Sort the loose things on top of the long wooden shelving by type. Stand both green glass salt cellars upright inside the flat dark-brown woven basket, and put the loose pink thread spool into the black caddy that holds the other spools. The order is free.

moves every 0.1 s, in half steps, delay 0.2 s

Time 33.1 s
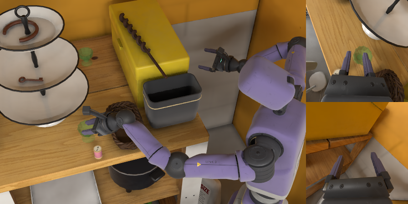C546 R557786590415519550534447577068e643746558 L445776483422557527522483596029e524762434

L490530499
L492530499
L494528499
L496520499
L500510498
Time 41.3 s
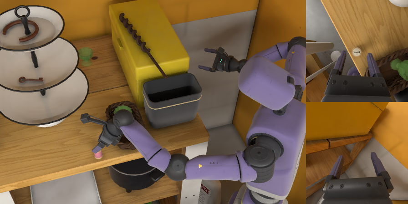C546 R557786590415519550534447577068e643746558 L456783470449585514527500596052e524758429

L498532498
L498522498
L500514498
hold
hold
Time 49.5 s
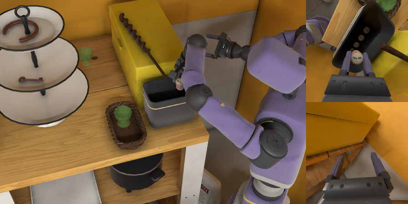C546 R557768590415518550534446577068e646732557 L527756516474597500430482569028e538715459

L499548496488508498500
L497548494485508496500
L495548491481510495500
L493548491479512497500
L493548491481510497500
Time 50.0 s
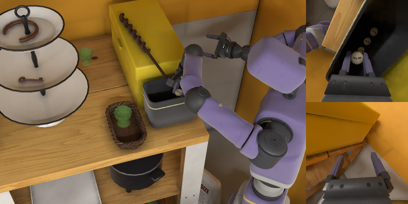C546 R557768590415518550534446577068e646732557 L527770516477597489433493574028e538722464

L493546491484510498500
L492544489486510498500
L495540491488506500500
L497534492492504499500
L499528494496504501500
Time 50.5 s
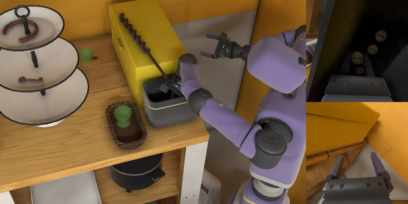C546 R557768590415518550534446577068e646732557 L524784514478594474441509580028e543732471

L501520494498502500500
L503514493498502500500
L501508494500502500510
L501502494500500500507
hold
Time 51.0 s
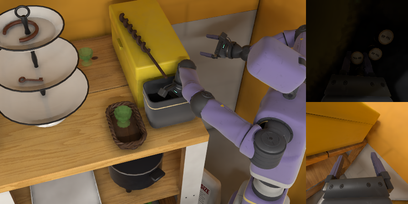C546 R557768590415518550534446577068e646732557 L524790514478593471443511581028e544735473

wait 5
L503498493
hold
L503498493
hold
hold
L503492493
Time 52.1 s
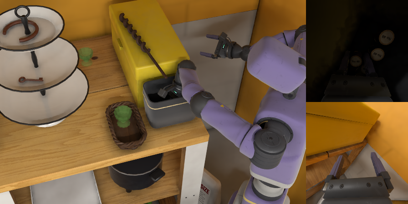C546 R557768590415518550534446577068e646732557 L523790514478593471442512581035e544736473

L505484495502500500500
L505472495504498501500
L505462495508496501500
L510458497510494501500
L510454499512492502500
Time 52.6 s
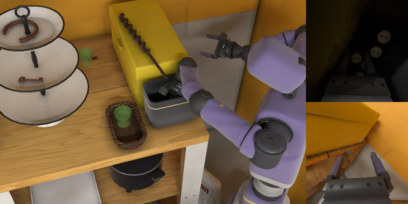C546 R557768590415518550534446577068e646732557 L524786514478594473441509581035e543733471

L510452501516490502500
L512452500518490501500
L512452500519490503500
L510454501517490504500
L508454499517490504500
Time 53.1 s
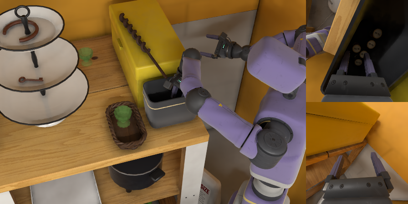C546 R557768590415518550534446577068e646732557 L527772515477597487434495575035e539724465

L506452497517492504500
L503452495514494502500
L501452494510496501500
L499452492506498501500
L496454488
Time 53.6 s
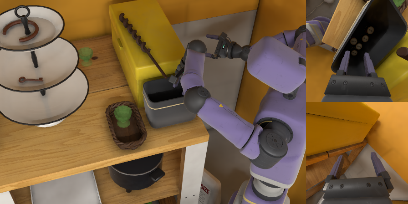C546 R557768590415518550534446577068e646732557 L528760516475597498430483569035e537718460

L501454480498500498500
L508452471
L519454465498502500500
L525460464e509464478
L524470470e511466482
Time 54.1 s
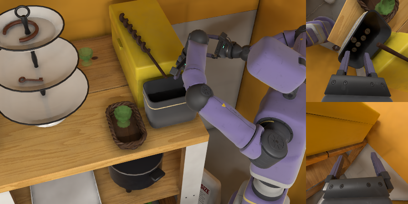C546 R557768590415518550534446577068e646732557 L529745510475597499430483569035e538710455

L517482477e509478491
L508492487
L503496493500500498500
hold
hold
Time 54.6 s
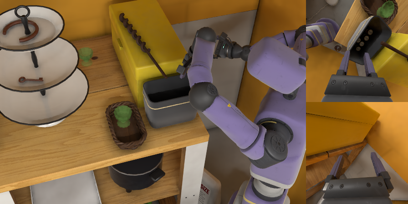C546 R557768590415518550534446577068e646732557 L532741506475597499430483569035e540704451

hold
hold
L502500498
hold
L500500498
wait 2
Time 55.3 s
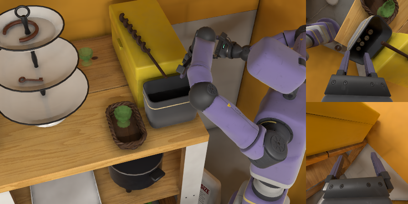C546 R557768590415518550534446577068e646732557 L533741506476597498430484569035e540704451

hold
L504500497
L506504501503506495500
L513512508508516489500
L522518515514528484500e491510493
L532524524519540477500e488512490
L543524530528548472500e484518484
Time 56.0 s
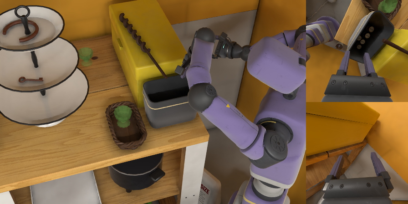C546 R557768590415518550534446577068e646732557 L534742508480598503433484573035e539706451

L554520534540554468500e479524479
L560510536550558466500e476528473
L564496537560556467500e475532469
L566482535570550469500e475538465
L557464530581542472500e476540461
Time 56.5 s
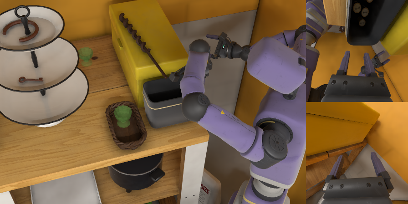C546 R557768590415518550534446577068e646732557 L548748518519590538471468590035e532712443

L542448524588528477500e479540457
L519438517589510485500e481546456
L493434509588492491500e485546454
L467438499580474496500e489544453
L443452486567458502500
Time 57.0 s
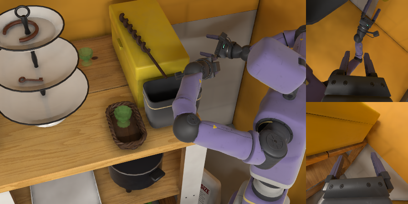C546 R557768590415518550534446577068e646732557 L559738526548542577483419556035e528720433

L426468477553446506500e496544456
Re502506500 L416486466538438511500e500544458
L411508457520434513500e504538459
L415522448506434515500e507530463
L425532444496440515500e507524469
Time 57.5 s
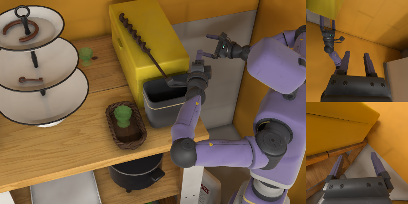C546 R557768590415518550534446577068e646732557 L540727521504490599481402491035e527732417

L437540445488446512500e506522473
L450540447483456509500e507518477
L463532453483466507500e507514481
L474526463484474504500
L486518476488484504500
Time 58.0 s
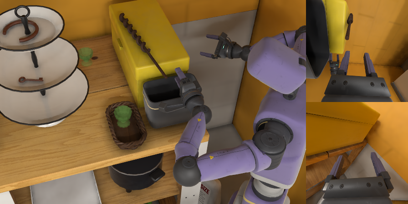C546 R557768590415518550534446577068e646733557 L523736508460494591497400492035e529736410

L494508489
L499500494500498500500
hold
hold
L499500504
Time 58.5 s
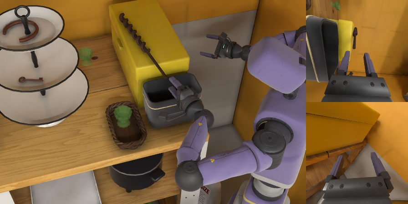C546 R557768590415518550534446577068e646733557 L519740503449500586500400500035e530737408

L494502515500500500496
L488506528
L483508537500500500493
L480506541
L482504541
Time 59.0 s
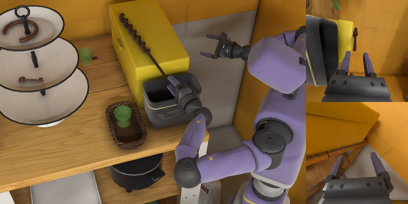C546 R557768590415518550534446577068e646733557 L517741507448500586500400500031e528738412

L483502537
L486500530
L489500520
L494498511500498500497
hold
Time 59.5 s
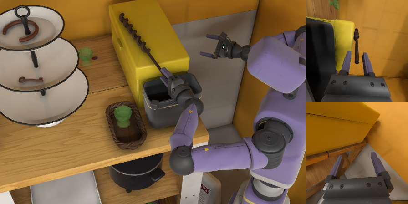C546 R557768590415518550534446577068e646732557 L512742518448500586500400500028e526739422

hold
hold
L502500498500500500475
hold
hold
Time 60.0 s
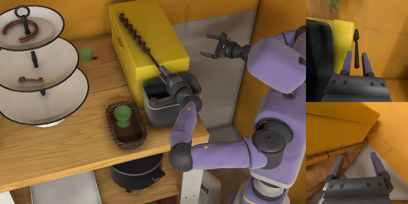C546 R557768590415518550534446577068e646732557 L511742520448500585500400500018e526739424

hold
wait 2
L501492496
L501482496
L499468496502500502500
L495458497
